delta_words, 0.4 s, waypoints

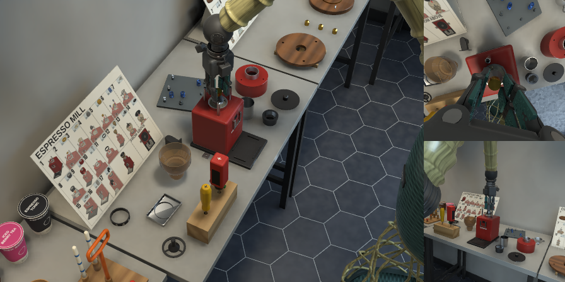R 13 1215 1273, 0 100 1, 87 0 50, 29. Base. Camera 1452, 0 75 66, 100 0 0

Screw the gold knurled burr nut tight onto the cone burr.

R near 1 ccw 48 B500500500
